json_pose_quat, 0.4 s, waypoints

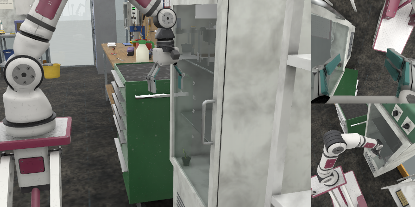R 204 -478 532, -6 -2 -100, -22 98 0, 104. Camera -878 -195 814, 93 -21 -29, -22 -98 -1
{"arm": {"position": [0.204, -0.478, 0.532], "rotation": [0.033, 0.108, -0.994, 0.005], "gripper": 0.104}}

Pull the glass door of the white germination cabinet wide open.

{"arm": {"position": [0.132, -0.493, 0.470], "rotation": [0.104, 0.264, -0.958, 0.050], "gripper": 0.087}}
